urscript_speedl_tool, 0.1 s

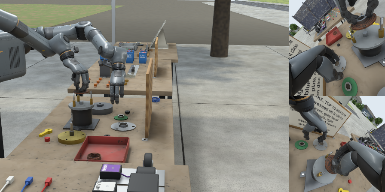R -281 413 1615, 1 100 1, 77 0 -64, 19, tips 16 29 123, 25 66 125, 6 63 124, -13 42 57. L -131 481 1667, 0 100 0, -5 0 100, 40, tips 16 -19 123, 26 -75 125, 6 -75 125, -13 -40 66. Base. Camera 591, 0 27 96, 100 -1 0

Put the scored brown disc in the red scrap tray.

speedl(in_tool([-0.058, 0.114, -0.057, 0.00, 0.00, 0.00]), a=5) # right
rq_move(244) # right
set_thumb([0.000, 0.019, -0.006]) # right
set_index([0.000, 0.000, 0.000]) # right
set_middle([0.000, 0.000, 0.000]) # right
set_ring([-0.001, 0.010, -0.008]) # right
speedl(in_tool([0.000, 0.000, 0.000, 0.00, 0.00, 0.00]), a=5) # left
rq_move(150) # left
set_thumb([0.000, 0.000, 0.000]) # left
set_index([0.000, 0.000, 0.000]) # left
set_middle([0.000, 0.000, 0.000]) # left
set_ring([0.000, 0.000, 0.000]) # left
set_base([0.000, 0.000, 0.00])
